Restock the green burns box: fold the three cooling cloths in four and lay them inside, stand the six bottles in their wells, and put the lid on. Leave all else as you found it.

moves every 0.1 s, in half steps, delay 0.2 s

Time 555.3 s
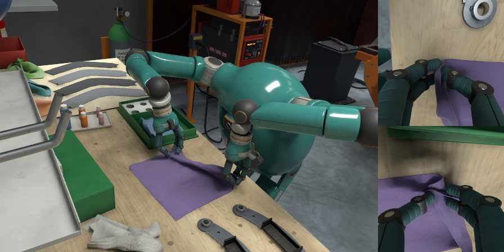C531 R498657473523597497578484560015t500482645i512515646m488514647e460606546 L547656437500600500420500440000t500504643i512493645m488494646e613586404

R499476506502498516500t500494500i500508500m500509500
R505476506502498516500t500496500i500505500m500506500
R509476508503500513500t500495500i500505500m500506500
R511476511501500512500t500496500i500504500m500504500
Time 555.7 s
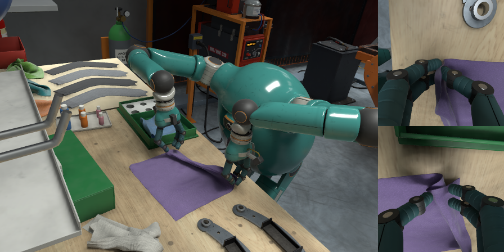C531 R498652475514599498579490560023t500479645i512519646m488519646e461601545 L547656437500600500420500440000t500504643i512493645m488494646e613586404

R515480513503500510500
R518484514503500510500m500502500
R516488511501498507500
R512490509501500504500
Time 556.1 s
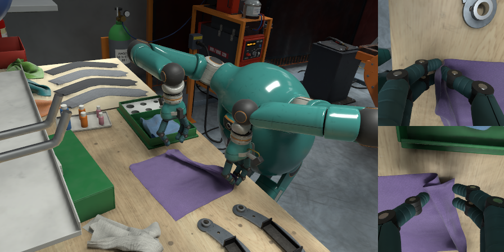C531 R500647477505600499580497560034t500474645i512525646m488525647e463596544 L547656437500600500420500440000t500504643i512493645m488494646e613586404

hold
hold
hold
hold
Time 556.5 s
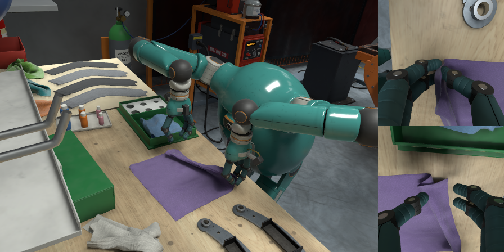C531 R502645479501600500580500560035t500473645i512526646m488526647e464593543 L547656437500600500420500440000t500504643i512493645m488494646e613586404

R506506501
R511512501
R517520502500498500500
R520526502
R517530502e503504490
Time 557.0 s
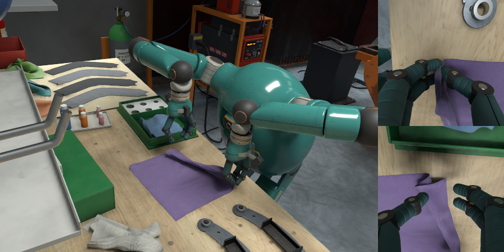C531 R503647479501600500580499560035t500473645i512526646m488526647e464594543 L547656437500600500420500440000t500504643i512493645m488494646e613586404

R512534503
R508534501
R504532502500500500500
R501524502
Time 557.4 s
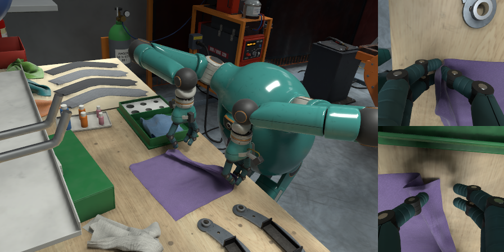C531 R507653480500600500580500561035t500473645i512526646m488526647e464595541 L547656437500600500420500440000t500504643i512493645m488494646e613585404

R500516500
R500508500
hold
hold
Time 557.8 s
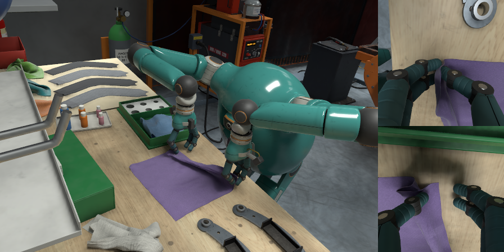C531 R507659480500600500580500561035t500473645i512526646m488526647e463598540 L547656437500600500420500440000t500504643i512493645m488494646e613585404

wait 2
R500502500
hold
R500502500
R500504500
hold
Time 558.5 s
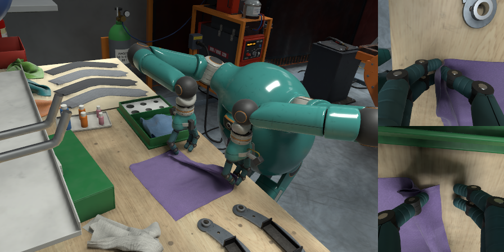C531 R507659480500600500580500561035t500473645i512526646m488526647e463599540 L547656437500600500420500440000t500504643i512493645m488494646e613585404

R500502500t500499501
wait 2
R500502500
hold
R501502502
R506502505
R510502510
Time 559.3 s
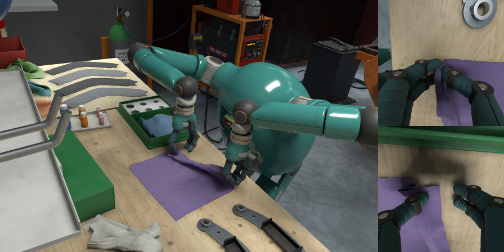C531 R507659480500600500580500561035t500473646i512526646m488526647e463599540 L547656437500600500420500440000t500504643i512493645m488494646e613585404

R511502511
R511502511
R511502511
R510502513
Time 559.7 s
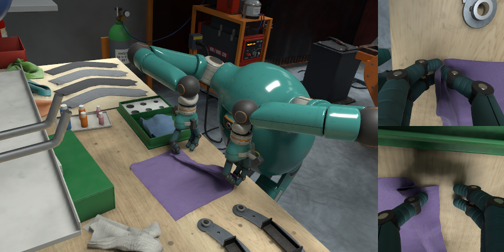C531 R509659482500600500580500561036t500472646i512526646m488526647e463598541 L547656437500600500420500440000t500504643i512493645m488494646e613585404

R510502513
R511502511
R511502511
R511502511
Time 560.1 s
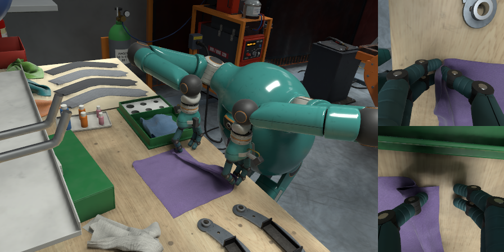C531 R511659484500600500579500561036t500472646i512526646m488526647e463598541 L547656437500600500420500440000t500504643i512493645m488494646e613585404

R513502513t500501499
R513502513
R511502511
R511502511t500501500
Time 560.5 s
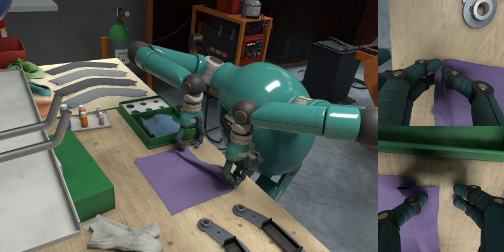C531 R514659486500600500580500561036t500472646i512526646m488526647e463597542 L547656437500600500420500440000t500504643i512493645m488494646e613585404

R510502513
R510502513
R511502511
R511502511
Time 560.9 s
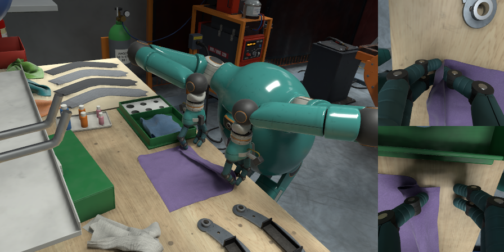C531 R516659489500600499579500561036t500473645i512526646m488526647e463597542 L547656437500600500420500440000t500504643i512493645m488494646e613585404

R511502511
R509502511
hold
hold
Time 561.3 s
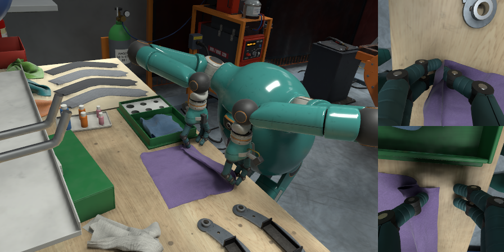C531 R518659491500600499579501561036t500473645i512526646m488526647e463597542 L547656437500600500420500440000t500504643i512493645m488494646e613585404

hold
Rt500501501
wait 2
Rt500501500
R500500500500500500500
R500498500
R500498500502500499500t500502500i500499500m500499500
R500494500
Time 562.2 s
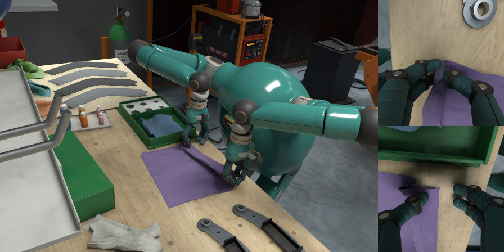C531 R519659492500600499579501561035t500473646i512526646m488526647e463596542 L547656437500600500420500440000t500504643i512493645m488494646e613585404

R500488500m500498500
R499488498i500498500
R496490495t500502500
R494494492t500504499m500498500
